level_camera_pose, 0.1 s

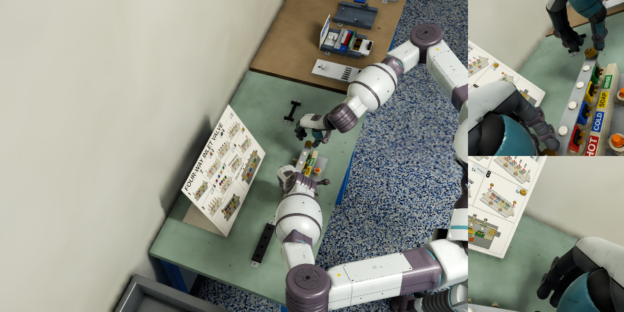R 186 1648 1230, -3 100 4, -72 -5 69, 40, tips 23 27 153, 34 87 154, 9 88 154. L 95 1667 1012, -2 100 4, 38 5 -93, 10, tips 30 -41 152, 35 -73 155, 7 -68 153. Base. Camera 1772, -6 82 58, 100 7 0
R547912558497600504428495569040t500500500i500500500m500500500 L524917503498600504538505407010t500500500i500500500m500500500 B500500500

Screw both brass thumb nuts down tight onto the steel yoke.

R547910558497600504428495569039t499501500i500501500m500501500 L524917503498600504537504407000t495471488i495520492m501511494
